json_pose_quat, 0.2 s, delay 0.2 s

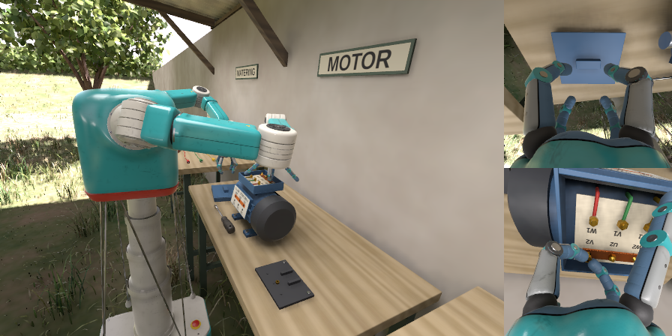R 465 -125 965, 0 1 -100, 57 82 1, 5, tips 0 -9 111, 98 0 107, 0 10 111, -99 0 106. L 383 214 895, 1 0 -100, 63 -78 1, 64, tips 0 38 123, 38 0 123, 0 -39 123, -38 0 123. Base. Camera 81 -885 1291, 35 88 -32, 93 -36 5
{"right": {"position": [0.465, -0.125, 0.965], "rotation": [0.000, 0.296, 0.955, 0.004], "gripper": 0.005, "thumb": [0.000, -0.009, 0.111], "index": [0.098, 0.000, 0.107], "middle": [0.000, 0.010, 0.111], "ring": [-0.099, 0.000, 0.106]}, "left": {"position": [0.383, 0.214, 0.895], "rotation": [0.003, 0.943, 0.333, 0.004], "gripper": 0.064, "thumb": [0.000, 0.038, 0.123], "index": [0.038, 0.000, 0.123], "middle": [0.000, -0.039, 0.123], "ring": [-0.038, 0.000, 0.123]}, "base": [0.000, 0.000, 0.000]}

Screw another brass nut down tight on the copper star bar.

{"right": {"position": [0.465, -0.125, 0.963], "gripper": 0.000, "thumb": [0.000, 0.003, 0.101], "middle": [0.000, -0.009, 0.094], "ring": [-0.098, 0.000, 0.106]}, "left": {"thumb": [0.000, 0.038, 0.124], "index": [0.039, 0.000, 0.124], "middle": [0.000, -0.039, 0.124], "ring": [-0.039, 0.000, 0.124]}}
